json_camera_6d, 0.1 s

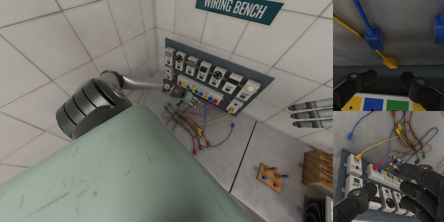R 392 12 317, -25 17 95, -96 7 -26, 27, tips 0 -23 145, 23 21 146, 0 21 146, -23 21 146. L 202 -97 860, 61 11 78, -52 -69 50, 28, tips 0 24 145, 23 -102 129, 0 -22 146, -23 -99 132. Base. Camera 1572, 0 -54 -84
{"right": {"position": [0.392, 0.012, 0.317], "rotation": [0.114, 0.983, -0.147, -0.962, 0.073, -0.262], "gripper": 0.027, "thumb": [0.000, -0.023, 0.145], "index": [0.023, 0.021, 0.146], "middle": [0.000, 0.021, 0.146], "ring": [-0.023, 0.021, 0.146]}, "left": {"position": [0.202, -0.097, 0.860], "rotation": [-0.599, 0.711, 0.368, -0.518, -0.694, 0.499], "gripper": 0.028, "thumb": [0.000, 0.024, 0.145], "index": [0.023, -0.102, 0.129], "middle": [0.000, -0.022, 0.146], "ring": [-0.023, -0.099, 0.132]}, "base": [0.000, 0.000, 0.000]}

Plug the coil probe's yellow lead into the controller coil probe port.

{"right": {"position": [0.392, 0.012, 0.317], "rotation": [0.114, 0.983, -0.146, -0.962, 0.073, -0.262], "gripper": 0.027, "thumb": [0.000, -0.023, 0.144], "index": [0.023, 0.022, 0.146], "middle": [0.000, 0.022, 0.146], "ring": [-0.023, 0.022, 0.146]}, "left": {"position": [0.200, -0.092, 0.868], "rotation": [-0.605, 0.706, 0.367, -0.518, -0.700, 0.493], "gripper": 0.027, "thumb": [0.000, 0.024, 0.145], "index": [0.023, -0.102, 0.129], "middle": [0.000, -0.022, 0.147], "ring": [-0.023, -0.103, 0.129]}, "base": [0.000, 0.000, 0.000]}
